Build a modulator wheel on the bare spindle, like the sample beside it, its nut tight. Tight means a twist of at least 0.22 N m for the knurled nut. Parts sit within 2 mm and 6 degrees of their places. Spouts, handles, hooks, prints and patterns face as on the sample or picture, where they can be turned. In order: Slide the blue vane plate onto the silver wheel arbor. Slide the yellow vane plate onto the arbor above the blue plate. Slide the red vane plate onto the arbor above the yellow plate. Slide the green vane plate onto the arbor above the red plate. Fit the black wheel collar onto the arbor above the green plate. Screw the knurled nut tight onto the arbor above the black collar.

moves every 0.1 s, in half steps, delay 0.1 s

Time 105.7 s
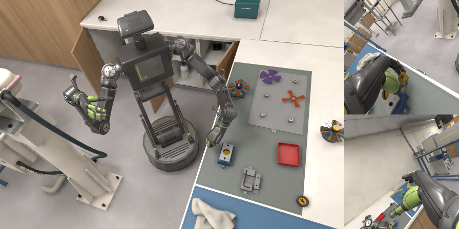C552 R395694419597522496503467406096t515488623i521606624m504606625r487607622l472604602e351768447 L509806424500600500578500562025t514475624i524435626m506435625r490458556l478458551e526771510

L512486524500484500500
L524476545500470500500
L528472554500464500500
L530472556500464500500
L530472554500464500500
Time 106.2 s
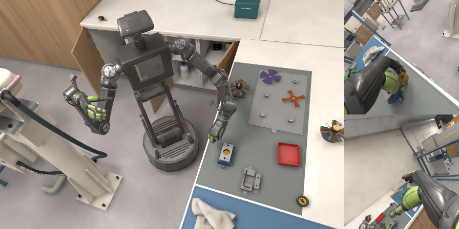C552 R395694419597522496504467406096t515488623i521606624m504606625r487607622l472604602e351768447 L513802432500600500565500576024t514475624i524435626m506435625r490457556l478458551e531774521

L527472552500464500500
L527472552500462500500
L528472554500462500500
L528472554500464500500
L528476554500464500500e522482559
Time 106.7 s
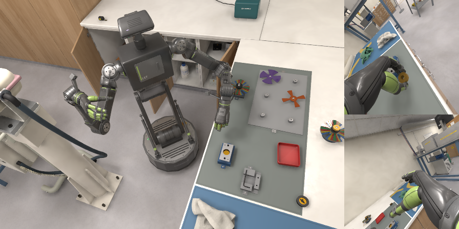C552 R395694419597522496503467406096t515488623i521606624m504606625r487607622l472604602e351768447 L521795446500600500534500594024t514475624i524435626m506435625r490457556l478458551e538774539

L530482556500464500500e518480560
L530486556500464500500
L530490558500464500500
L530494558500464500500
L528498558500464500500
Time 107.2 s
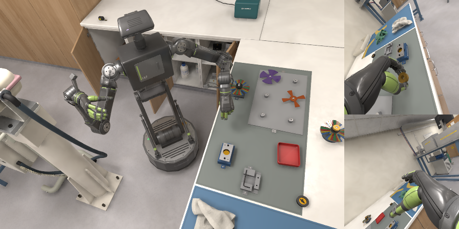C552 R395694419597522496504467406096t515488623i521606624m504606625r487607622l472604602e351768447 L529791462500600499500501600024t514475624i524435626m506435625r490457556l478458551e542769556

L528498558500462500500
L530498558502462500500
L530498558502464500500
L530500558500464500500
L528500558500464500500
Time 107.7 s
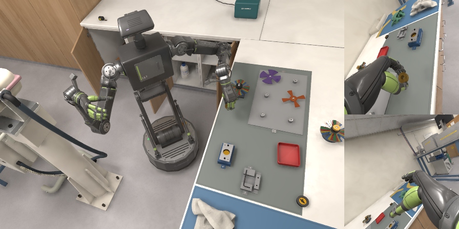C552 R395694419597522496504467406096t515488623i521606624m504606625r487607622l472604602e351768447 L537791477500600500465500594024t514475624i524435626m506435625r490457556l478458551e543762573

L528498558500464500500
L529498560500464502500
L531500560502462502500
L530500558502462500500
L528500558502464500500
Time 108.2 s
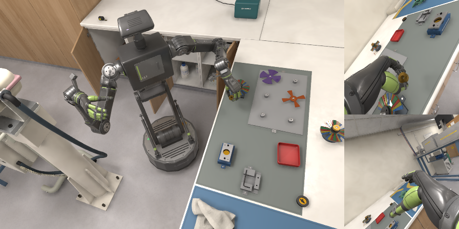C552 R395694419597522496504467406096t515488623i521606624m504606625r487607622l472604602e351768447 L546791493499600499435500576024t514475624i524435626m506435625r490457556l478458551e536765586

L526500558502464500500
L528500558500464500500
L530500558500464500500
L528498558502464500500
L528498558502462500500
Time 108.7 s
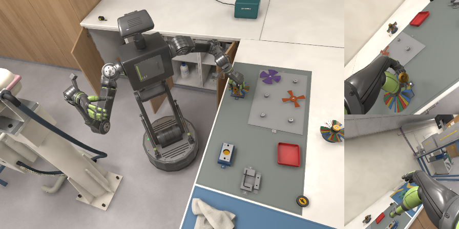C552 R395694419597522496504467406096t515488623i521606624m504606625r487607622l472604602e351768447 L554792509499600499413500549024t514475624i524435626m506435625r490457556l478458551e527771593

L528500558500462500500
L528502556500466500500
L524504547500474500500
L516506534502482500500
L507510519502490500500
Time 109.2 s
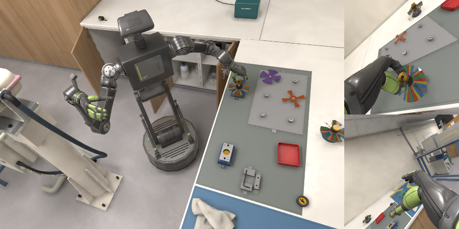C552 R395694419597522496504467406096t515488623i521606624m504606625r487607622l472604602e351768447 L562793524499600499402499518024t514475624i524435626m506435625r490457556l478458551e520775597

L503512506
hold
L498500500
hold
hold
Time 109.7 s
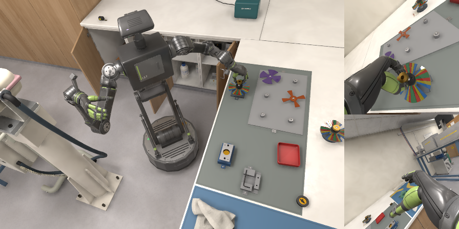C552 R395694419597522496503467406096t515488623i521606624m504606625r487607622l472604602e351768447 L564795526499600499401499514024t514475624i524435626m506435625r490457556l478458551e519776598

hold
hold
hold
L498498498
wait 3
L498496498
L497496496502500498500
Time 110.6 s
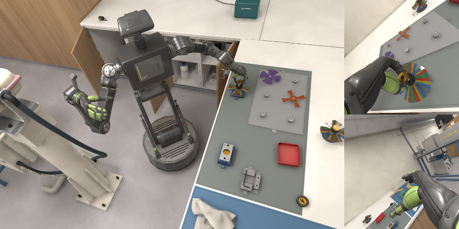C552 R395694419597522496503467406096t515488623i521606624m504606625r487607622l472604602e351768447 L563795526499600499401499514024t514475624i524435626m506435625r490457556l478458551e519776597

hold
L500498500
L500502502
L498504502
L498506500
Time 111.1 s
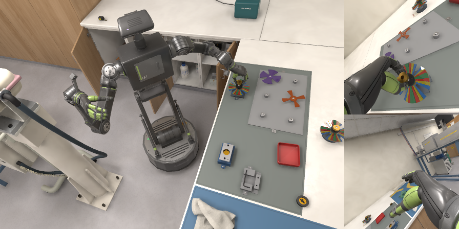C552 R395694419597522496503467406096t515488623i521606624m504606625r487607622l472604602e351768447 L563796525500600500401500514024t514475624i524435626m506435625r490457556l478458551e519776597

L498506500
L498508502
L498510502500504500500e495496509
L500506500500528500500
L500500500500554500500
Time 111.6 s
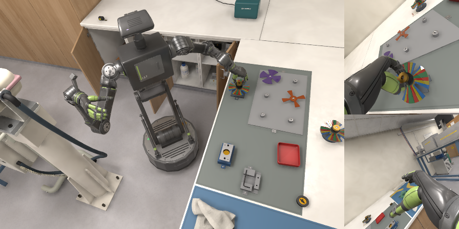C552 R395694419597522496503467406096t515488623i521606624m504606625r487607622l472604602e351768447 L563798525500600500401500515024t515475624i524435626m506435625r490457556l478458551e518776598

L500500500500566500500
L500500500500568500500
L500500498500568500500
L500500498500562500500
L500500498500538500500
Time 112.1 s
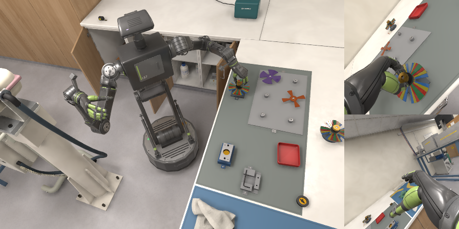C552 R395694419597522496503467406096t515488623i521606624m504606625r487607622l472604602e351768447 L563798525500600500426500567024t515475625i524435625m506436625r490457556l478458551e514771607

hold
L500500500498502500500
hold
hold
Lt501484496i499508498m500506498
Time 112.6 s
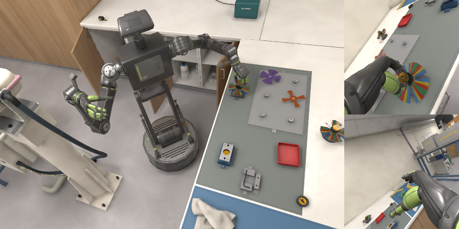C552 R395694419597522496503467406096t515488623i521606624m504606625r487607622l472604602e351768447 L563798525500600500438500579025t515475625i524435625m506436625r490457556l478458551e513769608

L500500498t500495499i500503499m500502499
L506500489502500500500t500501500i500499500m500499500
L513504480t500503500i500497500m500497500
L516504475t500502499i500493500m500494500
L518500477t501509499i500483500m500483500r500502504l500502504
L513498483t502515499i500476500m500476500r500501503l500501503
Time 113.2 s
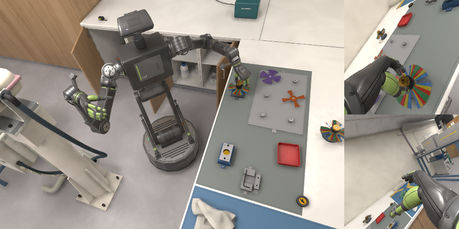C552 R395694420597522496503467406096t515488623i521606624m504606625r487607622l472604602e351768447 L565799522500600501438499579045t513491625i524430625m506431625r490457556l478458551e517768606

L507500491t502511499m500480500r500502507l501502505
Lr500501504l501500503
Lt501501500r500500504l500500503
L500496500t500495501r500500502l500500502
L511496502r500500502
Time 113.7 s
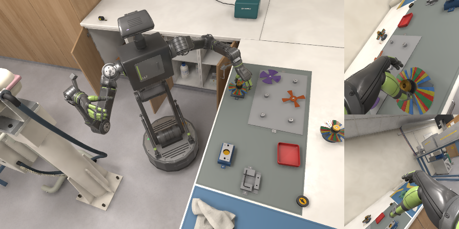C552 R395694419597522496503467406096t515488623i521606624m504606625r487607622l472604602e351768447 L567799520500600501438500579080t516504624i524408625m506409625r490459563l478460557e519768605

L523494502t499495501l500500501
L528494495t499494501r500500502l500500501
L526496487t499492501r500501501
L519496479t500489501r500501501e524486488
L509496472t502488501
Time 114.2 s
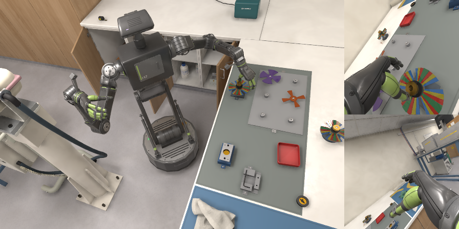C552 R395694420597522496504467406096t515488623i521606624m504606625r487607622l472604602e351768447 L573799519500600501438500579081t511505623i524408625m506409625r490459566l478460559e522767603

L496496468t506488501l501501501
L485496470t509490501
L474498478t512494501
L465498488t513500501
L468500502t509506501
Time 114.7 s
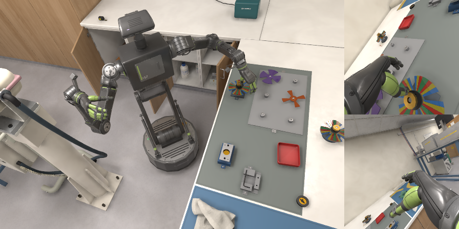C552 R395694419597522496503467406096t515488623i521606624m504606625r487607622l472604602e351768447 L571798512500600501439500579063t514487624i524408625m506408625r490460566l479461560e527765600

L472500515t506508500
L482498523t501508500
L491500528t498508500
L501500526t495507500
L510500525t493505499
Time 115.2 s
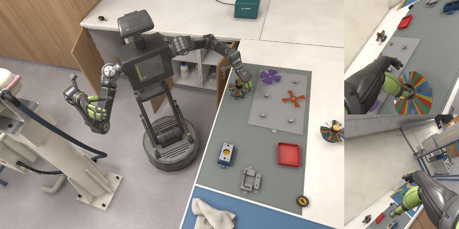C552 R395694419597522496503467406096t515488623i521606624m504606625r487607622l472604602e351768447 L566798517500600500438500579073t523497625i524408625m506408625r490460566l479461560e522767603

L520498519t492504499
L526498512t490501499
L528498499t490497500
L529496489t491495500
L521496478t495493500
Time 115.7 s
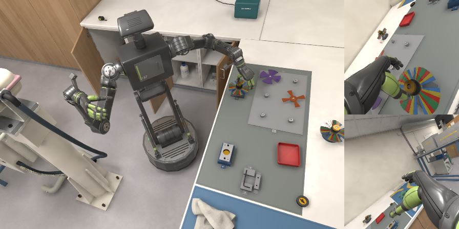C552 R395694420597522496504467406096t515488623i521606624m504606625r487607622l472604602e351768447 L571799520500600501438499578081t513505623i524408625m506408625r490460566l479461560e521767604

L509498472t499492501
L499496470t503492501
L487496470t507493501
L476498478t511494502
L469498487t514499502
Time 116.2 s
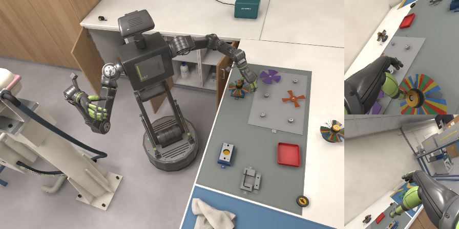C552 R396694419597522496504467406096t515488623i521606624m504606625r487607622l472604602e351768447 L573799514500600501439500579069t503493623i524408625m506408625r490460566l479461560e526765600

L465498500t515505502e490502510
L468500512t513510500e482504515
L478502524t508513499e477508518
L489500530t502513499
L499500529t498511499
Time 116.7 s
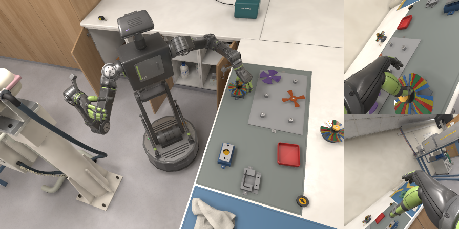C552 R395694419597522496503467406096t515488623i521606624m504606625r487607622l472604602e351768447 L566798515500600500438500579070t524494625i524408625m506408625r490460566l479461560e523766602

L510500525t496507499
L519498517t495504500
L524498508t494500500
L524498498t494498500
L522498488t494494501
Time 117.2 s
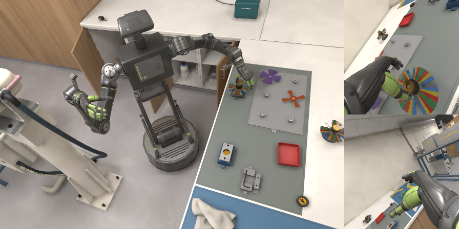C552 R395694419597522496504467406096t515488623i521606624m504606625r487607622l472604602e351768447 L570799520500600501438499579083t519507623i524408625m506408625r490460566l479461560e521766605

L519496479t495492501
L511496472t498490501
L498498468t502489501
L486498468t507489501
L476496476t511491502
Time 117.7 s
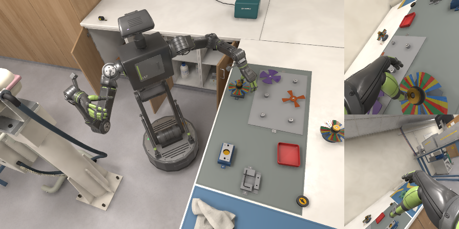C552 R396694420597522496504467406096t515488623i521606624m504606625r487607622l472604602e351768447 L573799514500600501439500579074t503497623i524408625m506408625r490460566l479461560e526765600

L467496485t515495502
L463500498t516502502
L468500512t513508501
L478500524t508510500
L487502529t503512499
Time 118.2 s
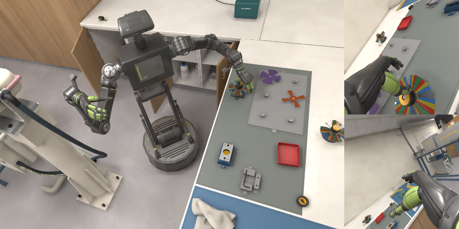C552 R395694419597522496503467406096t515488623i521606624m504606625r487607622l472604602e351768447 L567798513500600500439500579065t522489625i524408625m506408625r490460566l479461560e525766601

L499502529t498512499
L509500527t496509499
L517498517t495505499
L524498508t493501500e506490501
L524498498t493498500
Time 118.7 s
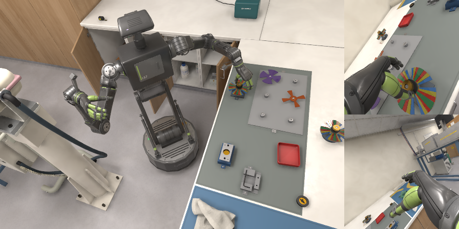C552 R395694419597522496504467406096t515488623i521606624m504606625r487607622l472604602e351768447 L569799520500600500438500579081t522505623i524408625m506408625r490460566l479461560e520767605

L525498490t491495501
L521496478t492492501
L511496470t496490501
L498498468t501489501
L487498470t506489501
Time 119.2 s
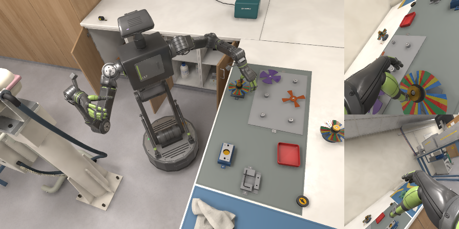C552 R395694420597522496504467406096t515488623i521606624m504606625r487607622l472604602e351768447 L574799517500600501439499579080t506504623i524408625m506408625r490460566l479461560e525765602

L476496478t511491502
L469498485t514495502
L472500493t516501502
Lt515507501
Lt510509500
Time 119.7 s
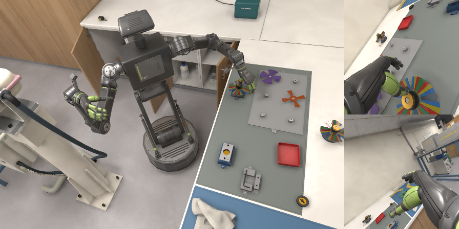C552 R395694419597522496503467406096t515488623i521606624m504606625r487607622l472604602e351768447 L570798512500600501439500579065t515488625i524408625m506408625r490460566l479461560e526764600

L496500503t505510499
Lt501508499
Lt497506499
L492498503t496505500
L483498509t494505500
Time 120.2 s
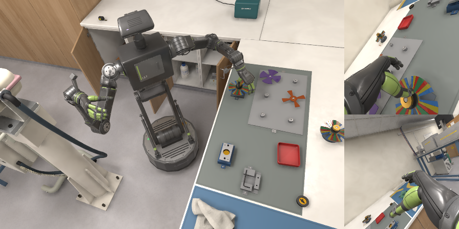C552 R395694419597522496503467406096t515488623i521606624m504606625r487607622l472604602e351768447 L569799512500600500438500579073t523497624i524408625m506408625r490460566l479461560e526765600

L481498518t493505500
L484498525t492505499
L493498530t492505499
L503498528t491504499
L514498524t491502499
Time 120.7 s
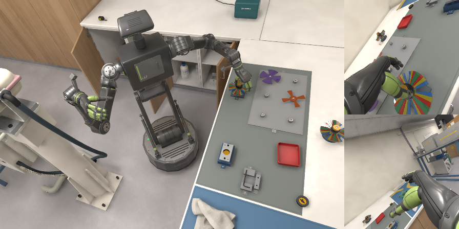C552 R395694419597522496503467406096t515488623i521606624m504606625r487607622l472604602e351768447 L566799517500600500438500578078t519501624i524408625m506408625r490460566l479461560e521766604

L521498517t492499500
L526498508t493496500
L526498499t495495500
L522498488t499493501
L515498481t501494501
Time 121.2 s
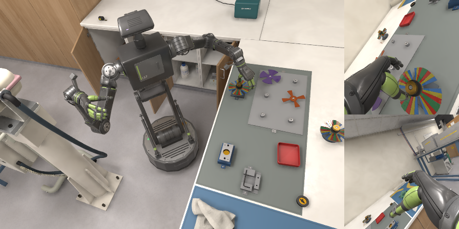C552 R395694420597522496504467406096t515488623i521606624m504606625r487607622l472604602e351768447 L572799520500600501438499579079t509503623i524408625m506408625r490460566l479461560e521766604

L506496477t504494501
L498498474t506495501
L487496474t509495501e515492491
L478496479t511496501e508494497
L469498487t514499501e498500502
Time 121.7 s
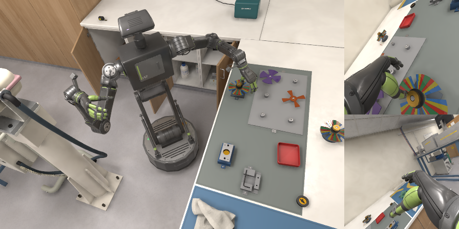C552 R396694419597522496504467406096t515488623i521606624m504606625r487607622l472604602e351768447 L573799513500600501439500579068t507491624i524408625m506408625r490460566l479461560e527764600

L465498498t514505501
L467500510t510508500
L475500521t505510500
L484500527t501511500
L495500527t497505500
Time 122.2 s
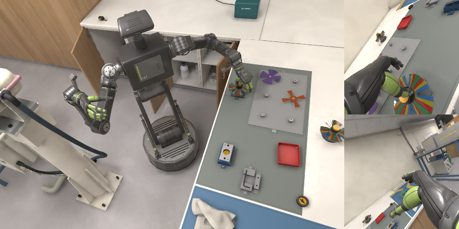C552 R395694419597522496503467406096t515488623i521606624m504606625r487607622l472604602e351768447 L566799515500600500438500579073t522496625i524408625m506408625r490460566l479461560e524765602

L506500525t494503500
L514498520t494500499
L514498522t493499499
L507498529t492497500
L491500528t493496500
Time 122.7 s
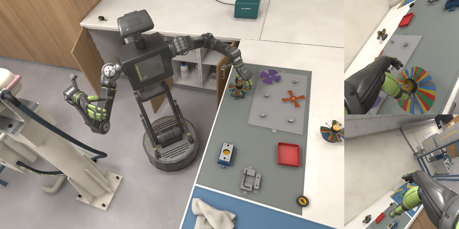C552 R395694419597522496503467406096t515488623i521606624m504606625r487607622l472604602e351768447 L568799521500600500438500579078t517502624i524408625m506408625r490460566l479461560e520766605

L469502518t499497500
L465502510
L480500503t502499500
hold
hold
